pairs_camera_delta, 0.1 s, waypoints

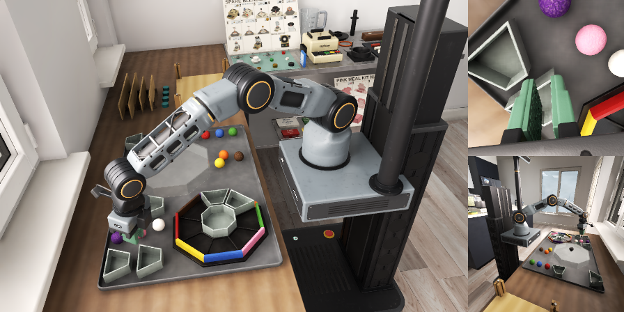R -248 194 888, -9 77 63, 33 -58 75, 14. Base. Camera 753, -5 -80 -59

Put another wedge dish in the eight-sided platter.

position x=-33 y=+18 z=+0 rotation rx=+0.2 ry=-3.6 rz=-0.5 | base forward=+0 left=+0 turn_left=+0.0
